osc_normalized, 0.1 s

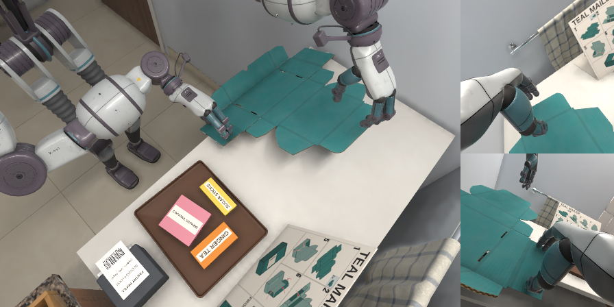R 603 98 30, 46 6 -89, 87 -22 43, 85, tips 21 5 153, 30 111 155, 6 111 154. L 934 224 234, -5 1 -100, -97 25 5, 70, tips 21 -13 153, 30 -103 155, 6 -103 154. Base. Camera 915 -289 820, -25 37 -89, 83 55 0

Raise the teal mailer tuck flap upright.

[-0.002, 0.000, 0.002, 0.009, -0.042, 0.002, -0.44, 0.000, 0.000, 0.000, 0.000, 0.000, 0.000, 0.000, 0.000, 0.000, 0.033, -0.022, -0.022, 0.013, 0.024, 0.000, -0.18, 0.000, 0.000, 0.000, 0.000, 0.000, 0.000, 0.000, 0.000, 0.000, 0.000, 0.000, 0.000]
